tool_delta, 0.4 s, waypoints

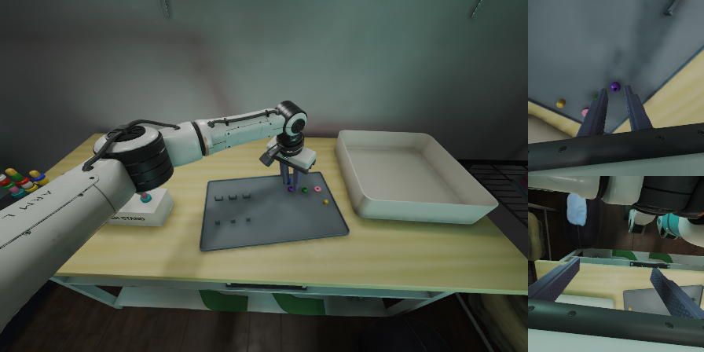R 292 146 18, 0 100 0, -99 0 11, 128. L 90 457 438, 13 98 17, -79 0 61, 30. Base. Camera 501, 0 70 72, 100 0 0

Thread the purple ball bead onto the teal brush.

R500500500 L505500522 B500500500
